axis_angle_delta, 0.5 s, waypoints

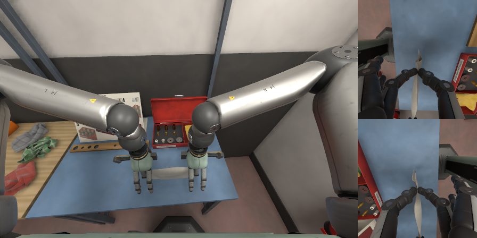R 348 -64 156, -1 0 -100, -100 -5 1, 0, tips 0 -9 146, 23 77 145, 0 7 147, -23 78 145. L 341 134 156, 0 0 -100, 100 5 0, 0, tips 0 10 145, 23 -78 145, 0 -6 147, -23 -78 145. Base. Head 0 45. Camera 136 1 670, 70 0 -71, 0 -100 0

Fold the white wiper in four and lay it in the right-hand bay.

right position: -0.6 -5.3 -0.2; rotation: 0.03 0.70 0.71 1.3; thumb: 0.0 1.2 -0.5; index: 0.0 0.0 0.0; middle: 0.0 -1.6 -0.7; ring: 0.0 0.0 0.0
left position: -0.9 -5.5 -0.1; rotation: -0.31 0.69 0.65 1.3; thumb: 0.0 -1.0 -0.4; index: 0.0 -0.1 0.0; middle: 0.0 1.4 -0.7; ring: 0.0 0.0 0.0
base: 0.0 0.0 0.0
